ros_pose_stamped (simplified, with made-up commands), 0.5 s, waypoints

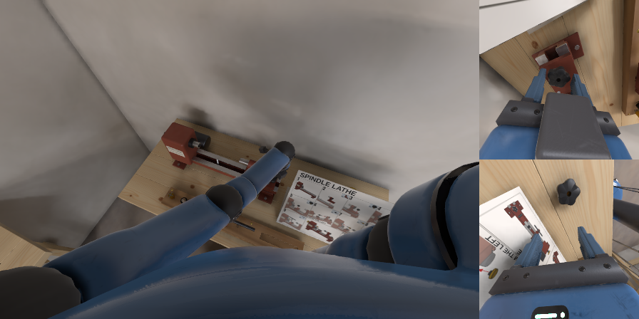R 96 -473 838, -3 19 -98, -72 68 15, 70. L 455 -210 896, 2 4 -100, -40 92 3, 51. Base. Camera 96 -10 1718, 50 -7 -86, -14 -99 0
right_pose: {position: {x: 0.0963, y: -0.4728, z: 0.8379}, orientation: {x: -0.388, y: 0.916, z: 0.094, w: 0.024}}
right_gripper: {position: 0.0702}
left_pose: {position: {x: 0.4552, y: -0.2104, z: 0.8957}, orientation: {x: -0.204, y: 0.979, z: 0.019, w: 0.014}}
left_gripper: {position: 0.0511}
base: {forward: 0.0000, left: 0.0000, turn_left: 0.000}

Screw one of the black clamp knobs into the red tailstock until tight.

right_pose: {position: {x: 0.0955, y: -0.4727, z: 0.8380}, orientation: {x: -0.388, y: 0.916, z: 0.094, w: 0.024}}
left_pose: {position: {x: 0.4553, y: -0.2104, z: 0.8956}, orientation: {x: -0.678, y: 0.735, z: 0.008, w: 0.021}}
base: {forward: -0.0002, left: 0.0004, turn_left: 0.000}
